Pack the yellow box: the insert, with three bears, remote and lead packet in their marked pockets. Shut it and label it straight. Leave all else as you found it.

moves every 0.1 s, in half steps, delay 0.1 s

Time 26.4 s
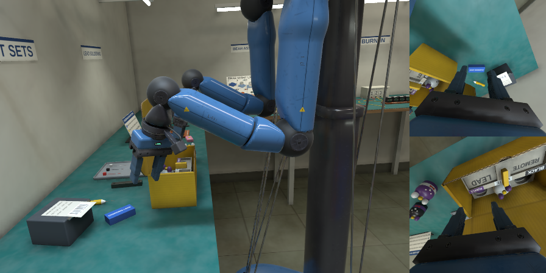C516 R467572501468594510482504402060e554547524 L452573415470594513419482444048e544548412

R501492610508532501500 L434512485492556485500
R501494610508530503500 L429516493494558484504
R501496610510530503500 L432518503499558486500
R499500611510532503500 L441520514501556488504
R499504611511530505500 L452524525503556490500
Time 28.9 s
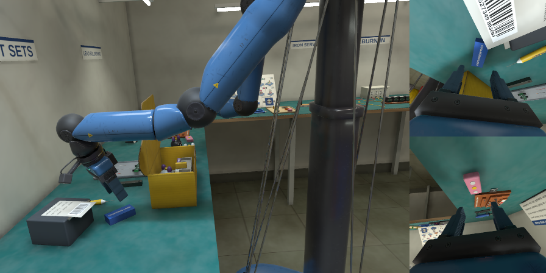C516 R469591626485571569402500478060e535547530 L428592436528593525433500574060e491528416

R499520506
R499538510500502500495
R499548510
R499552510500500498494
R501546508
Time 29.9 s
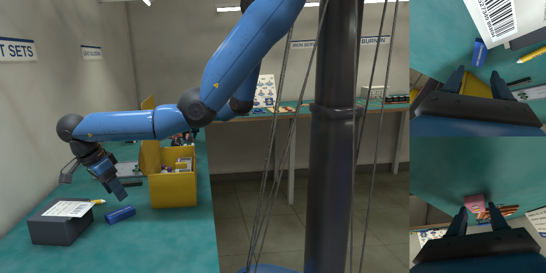C516 R469607629486571569402501479048e532546533 L428592436528593525433500574060e491528416

hold
R500498500500500500494
hold
R500500500500500500494
hold
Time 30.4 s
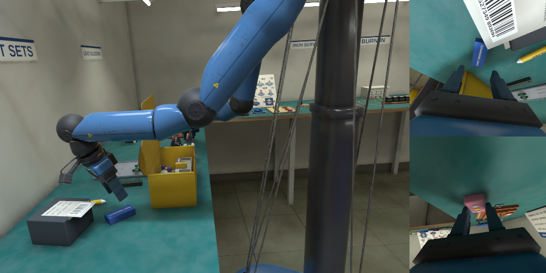C516 R469606629485571569402500479036e532546534 L428592436528593525433500574060e491528416

hold
hold
R500500500500500500494
hold
R502502500
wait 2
R502476496
R503448490
R500426484500498500500
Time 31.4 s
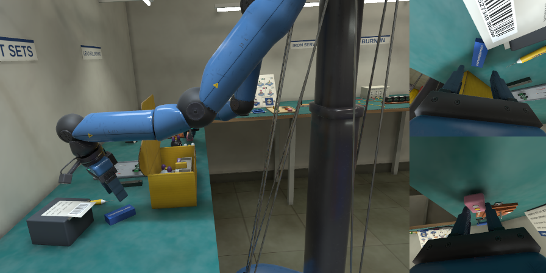C516 R469603629485571569402500479035e532546533 L428592436528593525433500574060e491528416

R503418474498494496500
R502428443493480487500
R503444411490464477500
R503452395487454473500
R505456389485450471500
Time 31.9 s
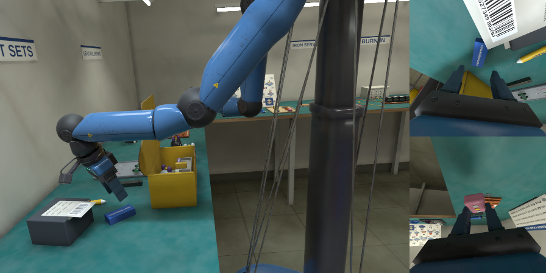C516 R469584613482577561409510460035e539547526 L428592436528593525433500574060e491528416

R504460385485446473500
R502460385486444477500
R502460385486444479500
R504460385486442481500
R502460383488440485500
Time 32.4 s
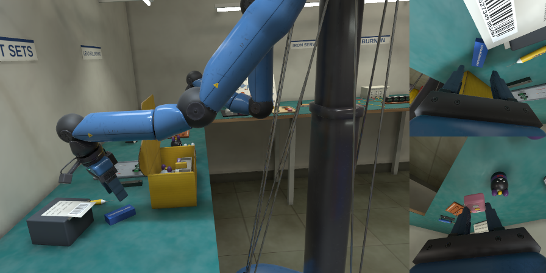C516 R470572581474589538445519419035e548548518 L428592436528593525433500574060e491528416

R502460383489440489500
R500464383489440491500
R496470384489440491500
R494476384489440493500
R490480382488440497500
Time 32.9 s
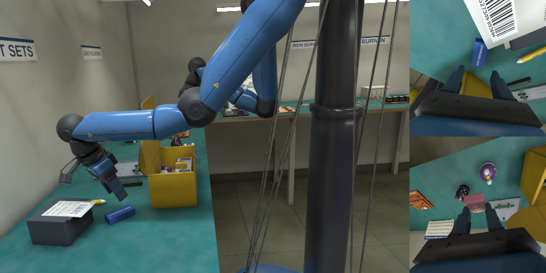C516 R470562549468594513500514401035e553547517 L428592436528593525433500574060e491528416

R486484383488440499500
R484490383488438499500
R482496381488438503500
R480500381486440505500
R480502381485442508500
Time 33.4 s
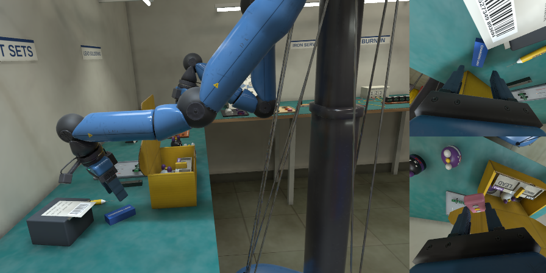C516 R466559516469594485555505416035e552548519 L428592436528593525433500574060e491528416

R484506383485442508500
R494516386483440510500
R503526391481442510500
R513536396477444508500
R522544401475444507500
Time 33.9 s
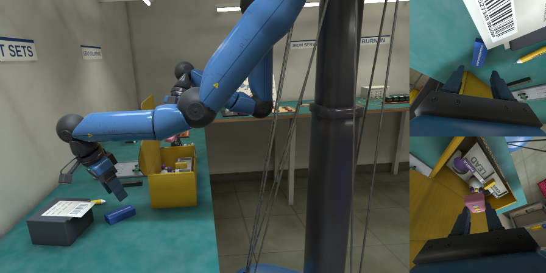C516 R464564485478587456591501458035e548548521 L428592436528593525433500574060e491528416

R533552410472448505500
R538556422470454503500
R534548442474464503500
R526536461482476502500
R516520480
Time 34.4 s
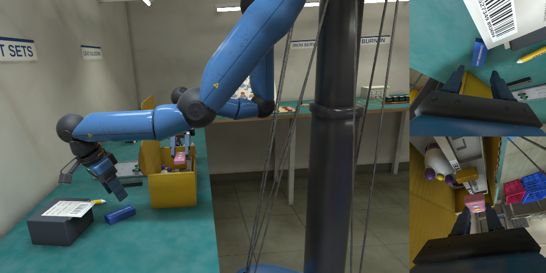C516 R473577464499572431600500499035e550548521 L428592436528593525433500574060e491528416

R506506495498498500500
hold
hold
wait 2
R500518500500498498500
R502534500498496498500
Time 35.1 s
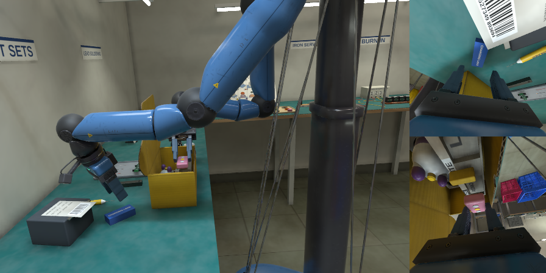C516 R474578463501571430600500502035e551548521 L428592436528593525433500574060e491528416

R502534500
R502530500
R502524500
R502520500
R500512500
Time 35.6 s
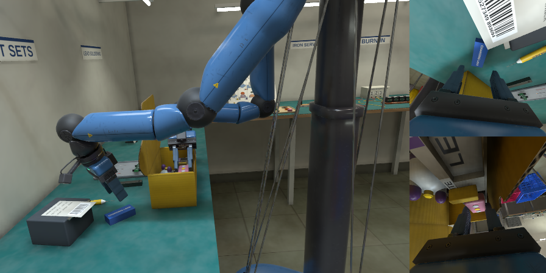C516 R475587463503570429600500504035e551548521 L428592436528593525433500574060e491528416

hold
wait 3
R500498500500500500510
R500498500500500500505
hold
hold
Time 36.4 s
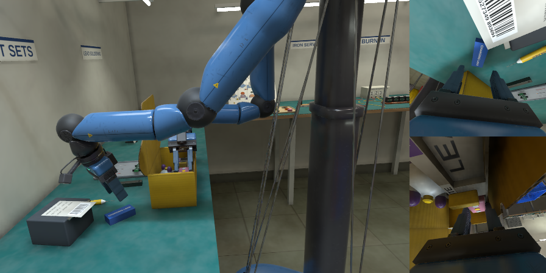C516 R475588463503570429600500504035e551548521 L428592436528593525433500574060e491528416

hold
hold
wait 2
R500480500
R502458500
R504446502
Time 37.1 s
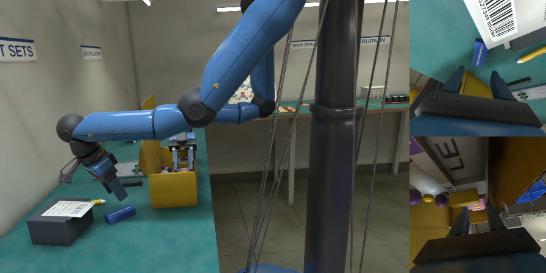C516 R475587463503570429600500504040e551548521 L428592436528593525433500574060e491528416

R509444507
R528458521
R548476535
R546500533
R530516521
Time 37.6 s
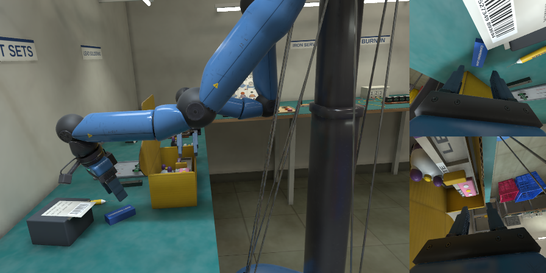C516 R480575467503570429600500503040e557547522 L428592436528593525433500574060e491528416

R515514509
R504506502
hold
hold
L504520502500502502500
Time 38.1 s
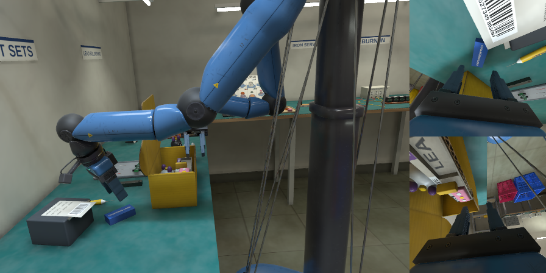C516 R485577470503570429600500504040e562546522 L428592436528593525433500574060e491528416

L506542503500502502496
L506552503
L504552504
L502546502
L500536502
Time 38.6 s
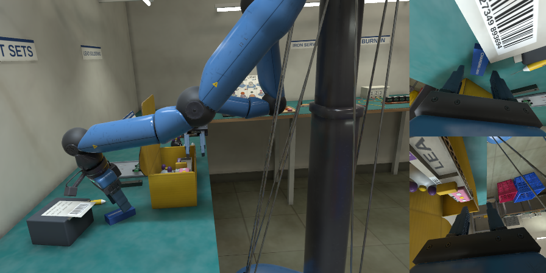C516 R485577470503570429600500504040e562546522 L430603437528593525433500575060e490527417

L502520500500500500496
hold
L500498500500500502496
hold
L500500500500500500496
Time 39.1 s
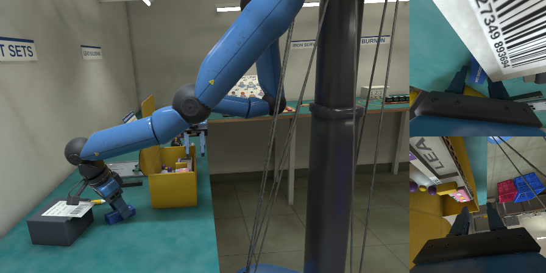C516 R485577470503570429600500504040e562546522 L430608437527593525433500575048e488526417

hold
L500498500500500500496
hold
L500500500500500500496
hold
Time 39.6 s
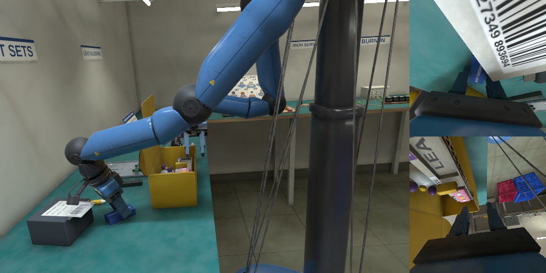C516 R485577470503570429600500504040e562546522 L430607437527593525433500575040e489526417

L500500500500500500496
hold
hold
hold
L500500500500500500496
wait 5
L498502500
hold
hold
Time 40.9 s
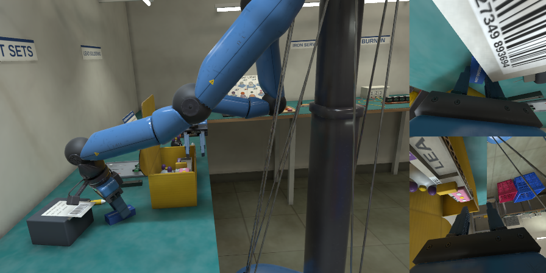C516 R485577470503570429600500504040e562546522 L430608437528593525433500575035e488525417

R498500500
R498496500 L500496500
R500474500 L498474498
R500450500 L496446496
R500444500 L494424499502504500500
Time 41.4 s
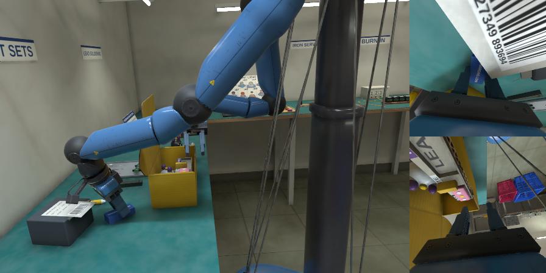C516 R485575470503570429600500504040e561546522 L429605437527593525433500575035e489526417

R502450500 L492418505504508502500
R502470500 L484438520507518505500
L479464530511526511500
L482470524510522517500
L493466507508510521500
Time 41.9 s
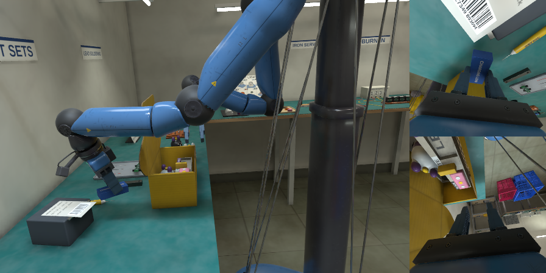C516 R485565470503570429600500504040e559547522 L425588440526593526444492582035e489526418

L510464483504490522500
L522464464500476518500
L528466455500468516500
L527468453501466514500
L525470453501466512500
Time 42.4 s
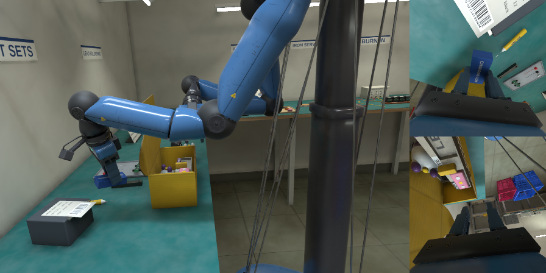C516 R485565470503570429600500504040e559547522 L428578435504595530438479575035e504536414

L523470453503466512500
L526470455503468512500
L525468453505468512500
L523464449507468513500
L518460444509468513500
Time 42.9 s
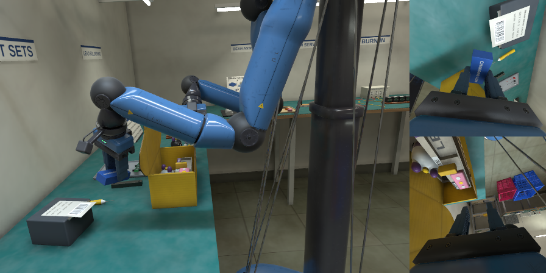C516 R485565470503570429600500504040e559547522 L435570422483593531420468551035e520543410

L501452434509474509500
L486450427509480507500
R498500500 L497482432510476503500
L518518440514470499500
L535540452516470498500
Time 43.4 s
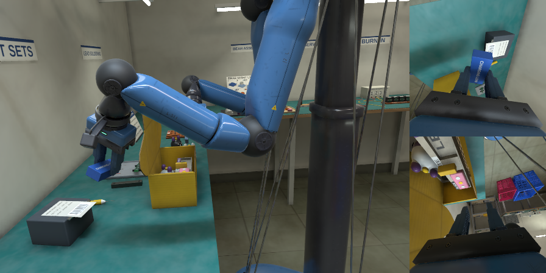C516 R485565470503570429600500504040e559547522 L436559403467588533413458526035e524544405

L542546463516472498500
L536538476514476499500
L525528485510484499500
L511516493504492498500
hold
